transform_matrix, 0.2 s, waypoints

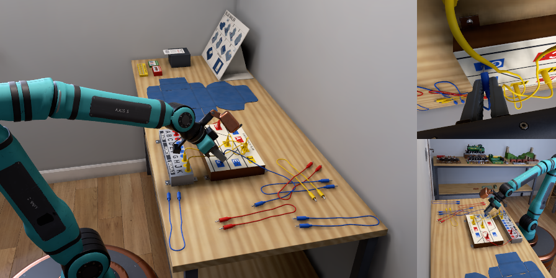R 548 12 875, 65 -7 -76, 10 99 0, 11. Camera 20 -981 1604, 37 78 -51, 90 -43 1
matrix: -0.756 0.105 0.646 0.548 0.081 0.995 -0.067 0.012 -0.650 0.002 -0.760 0.875; gripper: 0.011

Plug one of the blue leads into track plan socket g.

matrix: -0.771 0.103 0.628 0.540 0.080 0.995 -0.066 0.013 -0.631 -0.001 -0.776 0.870; gripper: 0.000
